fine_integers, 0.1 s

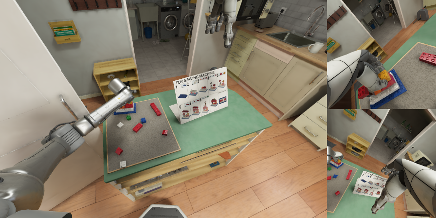R 585 -145 590, 0 0 -100, 99 16 0, 104, tips 9 -10 133, 25 112 135, 6 113 135, -11 113 131. L 786 275 98, 0 0 -100, -99 -15 0, 25, tips 15 -30 134, 25 -72 135, 7 -71 135, -11 -47 60. Base. Camera 136 3 735, 67 3 -74, 4 -100 0
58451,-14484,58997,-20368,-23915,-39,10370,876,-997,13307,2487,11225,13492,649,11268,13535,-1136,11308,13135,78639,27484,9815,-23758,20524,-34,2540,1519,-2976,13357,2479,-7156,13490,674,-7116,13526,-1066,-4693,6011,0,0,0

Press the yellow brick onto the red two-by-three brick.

58448,-14472,58997,-20371,-23920,-36,10370,876,-994,13308,2491,11222,13493,654,11266,13535,-1140,11306,13135,78545,27448,8914,-23771,20517,-16,1039,1619,-6475,11958,2374,-5355,12890,590,-5318,12789,-1065,-4701,6013,6,0,3
